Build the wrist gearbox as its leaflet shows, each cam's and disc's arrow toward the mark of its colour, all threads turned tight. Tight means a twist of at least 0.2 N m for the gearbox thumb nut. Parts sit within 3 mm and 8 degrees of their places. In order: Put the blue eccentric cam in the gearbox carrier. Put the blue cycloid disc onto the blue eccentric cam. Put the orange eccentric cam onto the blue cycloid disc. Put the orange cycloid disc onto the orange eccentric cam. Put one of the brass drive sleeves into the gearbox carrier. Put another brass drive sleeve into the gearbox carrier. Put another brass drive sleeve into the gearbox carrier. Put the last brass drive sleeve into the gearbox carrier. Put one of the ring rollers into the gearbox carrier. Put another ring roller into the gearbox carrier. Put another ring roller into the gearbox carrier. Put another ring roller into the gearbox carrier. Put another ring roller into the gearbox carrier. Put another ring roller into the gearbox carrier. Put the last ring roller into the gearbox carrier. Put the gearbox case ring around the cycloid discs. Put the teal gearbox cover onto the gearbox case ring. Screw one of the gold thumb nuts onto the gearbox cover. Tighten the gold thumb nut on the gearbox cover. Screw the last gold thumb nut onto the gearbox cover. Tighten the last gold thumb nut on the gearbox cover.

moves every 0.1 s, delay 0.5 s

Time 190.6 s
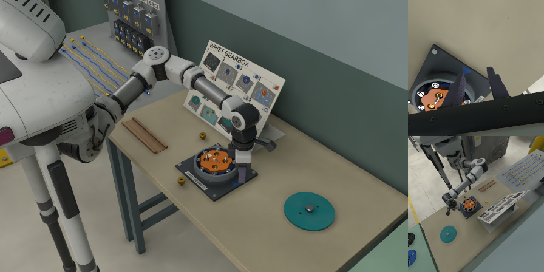C538 R533732486500600500507500400040e463660546

R544506482500480499500
R544506483500480499500
R545506483500481499500
R545507484500481499500
R539509485500483499500
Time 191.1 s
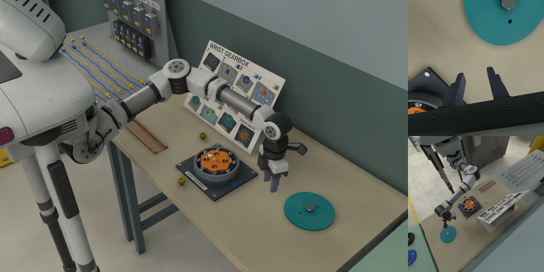C538 R552734478500600500536501407040e479664530

R530513488500488500500
R519512493500494499500
R509508498500498499500
R503502501
hold
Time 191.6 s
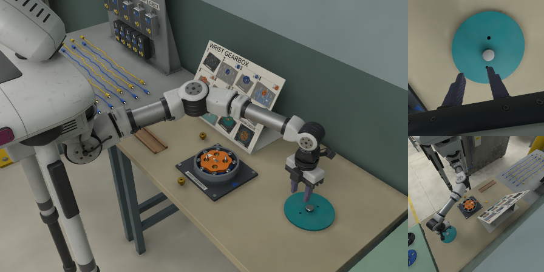C538 R575738469500600500566500425040e491672507

R500500500500500500500
R500500500
hold
R500502500
R499510499
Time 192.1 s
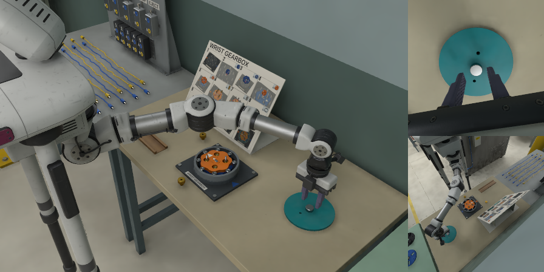C538 R579740468500600500569500428040e494675500

R498518499
R499519499
R500515500
R500508500
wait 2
R500500500500500500460
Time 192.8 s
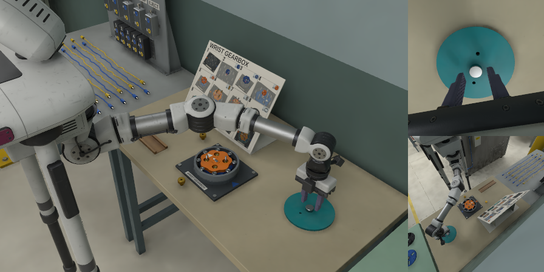C538 R578745468500600500569500428040e494678500

hold
hold
hold
hold
hold
hold
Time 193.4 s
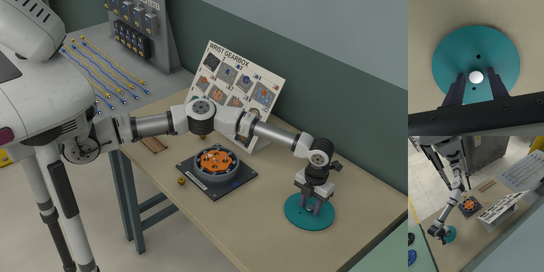C538 R578748468500600500569500428040e494679500

hold
R500493500
R500486500
R500475500
R498467502
R485467510500504500500
R469474521500507500500
